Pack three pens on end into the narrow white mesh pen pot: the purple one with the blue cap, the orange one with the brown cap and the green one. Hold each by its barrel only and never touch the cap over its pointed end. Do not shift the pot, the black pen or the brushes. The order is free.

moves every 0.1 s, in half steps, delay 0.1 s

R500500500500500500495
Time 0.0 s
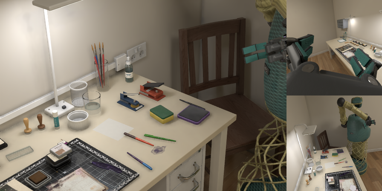C531 R581651557410506457463542583112e570579659

R495504502499502498500e510492502
R485514505500504496490e525480506
R471528509502506490500e512488508
R454542514503510483494e478512510
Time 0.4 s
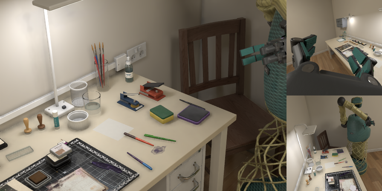C531 R578654558409509459467543584102e573577660

R436558518503514479500e450532512
R422570522504518476494e438544513
R420576523505518473500e431550518
R422574522503518472494e431552523
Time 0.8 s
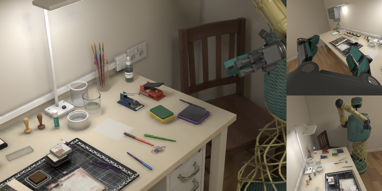C531 R562668563408527471485545588090e560586663

R421574525503520472500e435554525
R421576525505518472495e438554528
R420574523505518473500e439556530
R421574525504518474494e442558531
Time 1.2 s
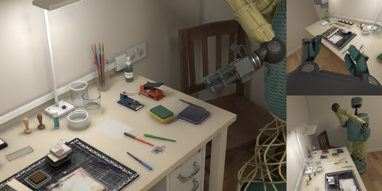C531 R545685569412546485507544590080e546598669

R420574523503518472500e445560534
R420574523503520472495e449560532
R423574524504518474500e451562531
R421574525504518474495e453564532
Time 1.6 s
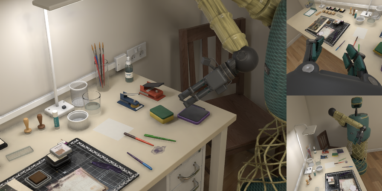C531 R527701574422563498528538588069e535611676

R420574523503518472500e457564531
R420574523505518472494e461566529
R422574522505518473500e463566526
R422574522504518474500e466568522
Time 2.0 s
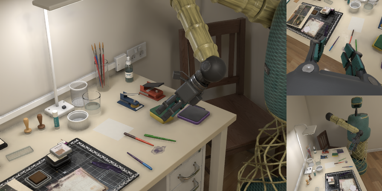C531 R510718579438578510548527584058e526625682

R422572522502518475500e468568521
R423572524504518474500e471570518
R423574524504518474500e475572512
R422574522504518474500e477574508
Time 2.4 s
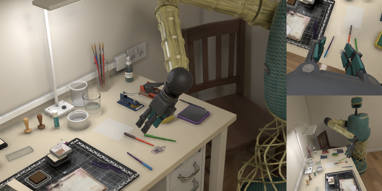C531 R492734585457588520563514576058e520641686

R426568521503516477500e482568504
R436558518502514479500e486560498
R451544514501512484500e490548498
R468528508502508490500e494534496
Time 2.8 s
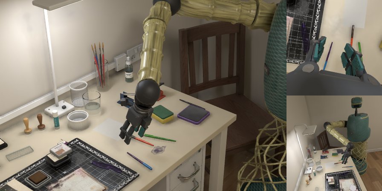C531 R478747589474593525573502568058e517654686

R485514505e497516499
R496504500500500500500e500502500
R500500500
hold
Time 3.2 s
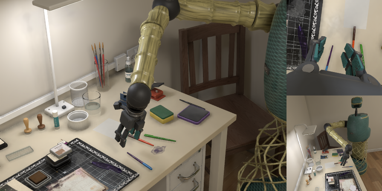C531 R476749590477594526574500567058e516656686

hold
R500510500500500500476
R500524500
R500544500
R500556500e497532497
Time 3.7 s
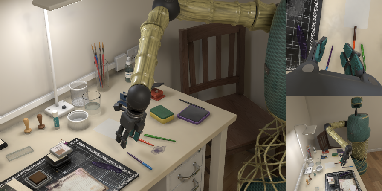C531 R476752590477594526574500567034e516659685

R501554502498498501500e495536498
R501542502e496530500
R500524500e498514496
R502510499e499508498
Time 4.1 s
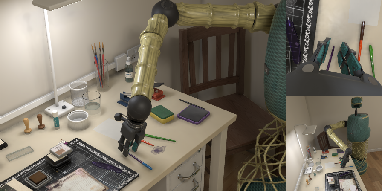C531 R476763590476594525573500568034e515665684

R502504499e500502500
hold
hold
R500502500502500499466
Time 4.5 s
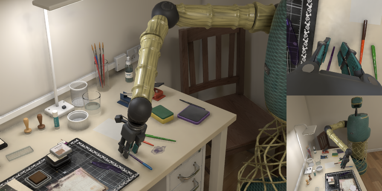C531 R476764590476594525573501568034e515665684

hold
hold
hold
hold
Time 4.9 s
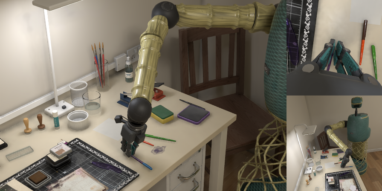C531 R476764590476594525573500568005e515665684

hold
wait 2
R500494500
R499486503
R495472509502500504500
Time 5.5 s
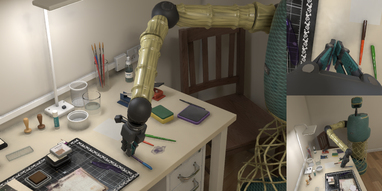C531 R476763590476594525573500568005e515664684

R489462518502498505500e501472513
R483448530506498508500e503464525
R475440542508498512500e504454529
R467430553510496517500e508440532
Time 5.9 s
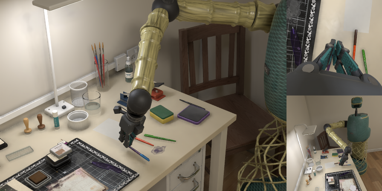C531 R472752596470591528572502569005e516656689

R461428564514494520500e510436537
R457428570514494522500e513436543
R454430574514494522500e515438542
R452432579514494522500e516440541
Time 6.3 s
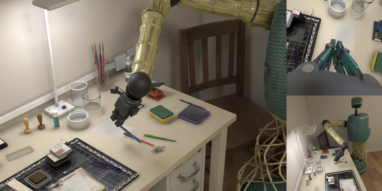C531 R463737612455582535568506573005e519642698

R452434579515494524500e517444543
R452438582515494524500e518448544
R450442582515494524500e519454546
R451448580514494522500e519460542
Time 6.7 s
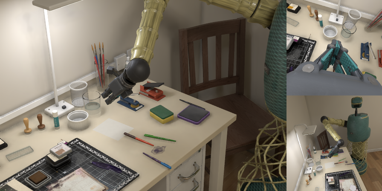C531 R453723630439568541563509577000e523631708

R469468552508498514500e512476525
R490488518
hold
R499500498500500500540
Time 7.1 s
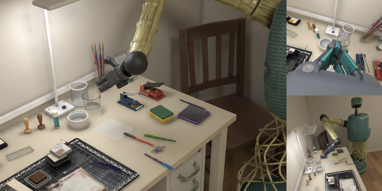C531 R449719636435563543562510578000e525627711

R506500495499500498540
R516504486498500496540
R529510467496500491534
R544516451492502488500e494512481
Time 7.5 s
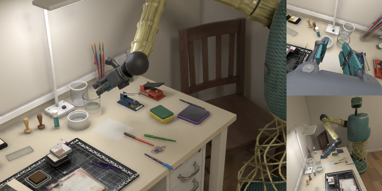C531 R452720633437566542562509578054e524627710

R558522438491502484500e491520476
R567530430491502480500e490524467
R571536424490502478500e488528464
R573542420487502477500e487534462
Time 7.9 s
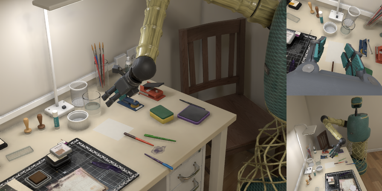C531 R466726618448576537564507576058e522632703

R571548424487502477500e487538462
R570552426487502477500e486544460
R568554427487502477500e486548465
R567558430488502479500e487552466
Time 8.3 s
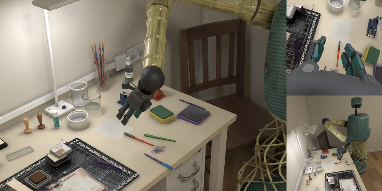C531 R481737601462587530566503575058e519642694

R559556438489502481500e490550467
R551548448490502483500e492544473
R537536461492500486500e494536481
R524524476494500492500e495526489
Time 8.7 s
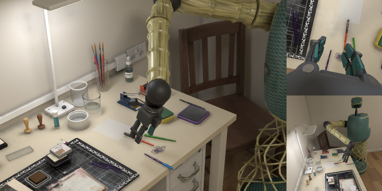C531 R492748590473593524567500574058e517651688

R512512488
hold
R502500499
R500500500499500498500
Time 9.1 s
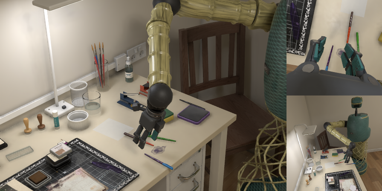C531 R493749588475594523567500574058e517653687

hold
hold
R500510500500500500476
R500524500
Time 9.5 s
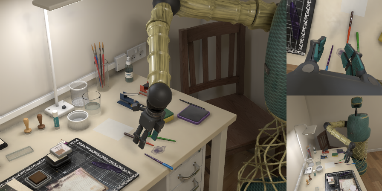C531 R493750588476594523567500574058e517653687

R502544499501498502500e497524493
R503556501e495534494
R501552502e496532495
R500540500
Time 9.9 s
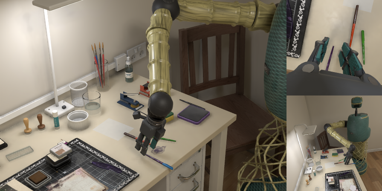C531 R493761588475594523567500574034e516660685

R500524500
R500512500
hold
hold
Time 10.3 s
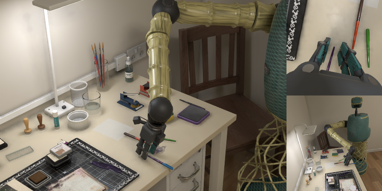C531 R493764588474594523567500575034e516661684

R501506502500498500466
hold
hold
hold
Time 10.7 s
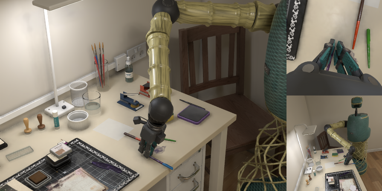C531 R493764588474594522566501575005e516661685

R500502500
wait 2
R500494500
R497484503
R491464513502500504500e501478513
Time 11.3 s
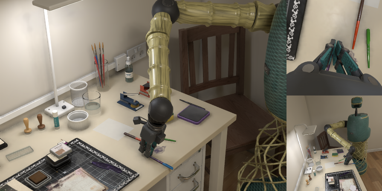C531 R493763588474594522566500575005e516660685

R482448524503500507500e503466521
R469436538508498512500e506450523
R460430551510498517500e510440531
R452428564511498519500e512434536
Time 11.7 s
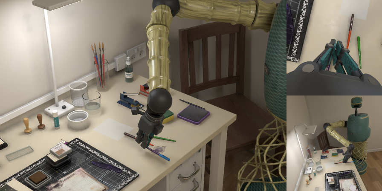C531 R488752595468591526565502576005e517650691

R448430570512496521500e514436540
R445432571513496523500e515440542
R443434572513496523500e516444541
R441436573513496523500e518446540
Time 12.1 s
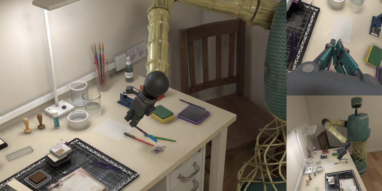C531 R477737610453582532563506578005e520637700

R442438575513496523500e519450542
R441442578513498523500e519456542
R442446579514498522500e519460542
R440450580513496523500e519464542
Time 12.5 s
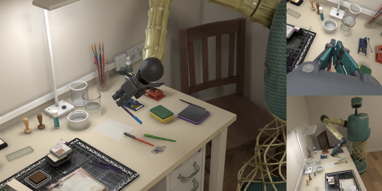C531 R464723627439570538559508580005e525627710

R438452581513496523500e518468544
R438456581512496521500e517474543
R436460582513496523500e516478541
R435464585513496523500e515484542
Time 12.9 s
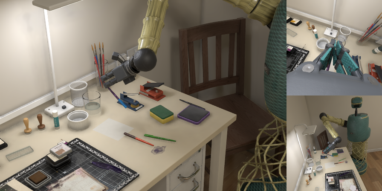C531 R451713645428555542556510583005e529621720

R435468585513496523500e512488541
R434472587513496523500e511494539
R434478587513496523500e509500538
R434486587510496522500e505506535
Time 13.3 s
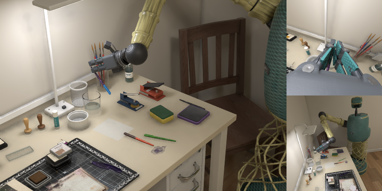C531 R437706665419538544552511585005e532619728

R433488585510496522500e502510534
R439492578512496521500e500516529
R449498567510498517500e499516522
R464500547506498513500e498514514
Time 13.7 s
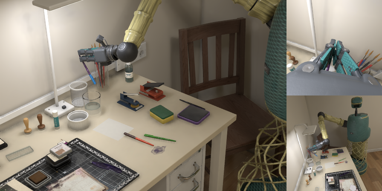C531 R424704683413521545548511587005e532622735

R479500527504498509500e498510510
R491500513
hold
hold
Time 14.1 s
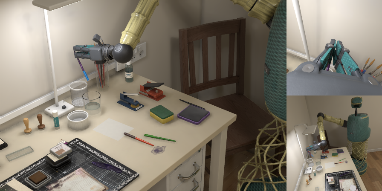C531 R419704689412515545546511588005e532623736

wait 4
R501498497
hold
hold
hold
R491502504
R478506510
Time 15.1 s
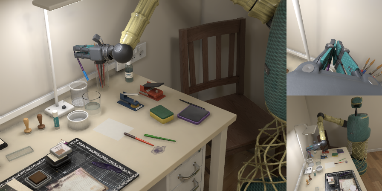C531 R419704688412516545546511588005e532623736

R467516515
R462526517500498500500
R471540513e485534500
R482552508e482540499
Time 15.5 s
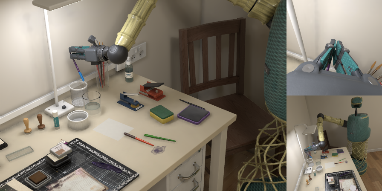C531 R412708692412516544546511588005e529628735

R495564502e481542493
R501572497e480546489
R505574496e482544489
R505568498e483528473
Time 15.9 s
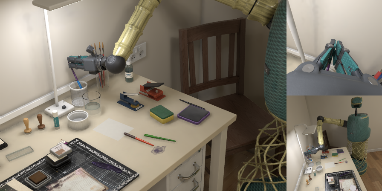C531 R411723692412516544546511588005e525638733

R504556500e487512462
R504540498e490508469
R504526498
R502514499
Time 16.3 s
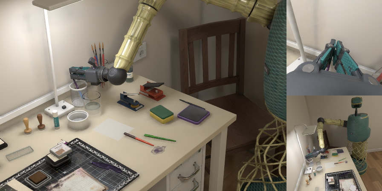C531 R411734692411516544546511588005e522641727

hold
R501498497500500500512
hold
R500498500
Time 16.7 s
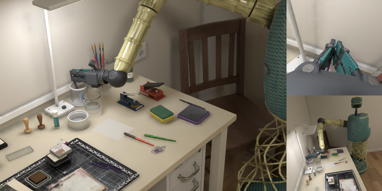C531 R412735692412516544546511588010e522641727

hold
hold
hold
R505494498
R511486495
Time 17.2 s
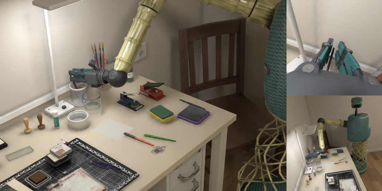C531 R412735692412516544546511588018e522641727

R520476491
R528468485
R537462479493504499500e513470509
R542460476486510498500e514470511
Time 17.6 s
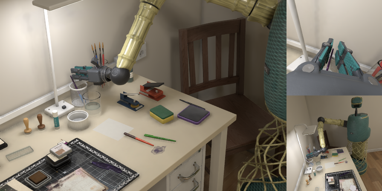C531 R416730690412516544546512588018e524635728

R546466475479518497500e510478508
R546472470473524495540e507486506
R548482465466530493500e502496505
R550488464460534494500e500502504
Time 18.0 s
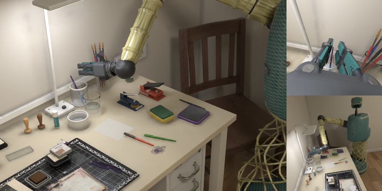C531 R426723683419527552558525578028e526631730

R550492464460538494500e496510502
R551492463460540494500e495516502
R552494461461540496500
R552496461463542495500
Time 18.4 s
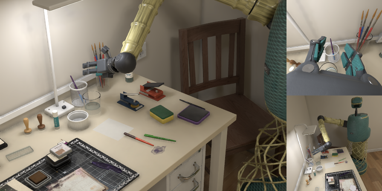C531 R437721675436547561577542549058e526633730

R553498458464544494500e492516493
R555500457465544496500e492522497
R557502456465544496500e490526498
R560502457468546497500e491522495
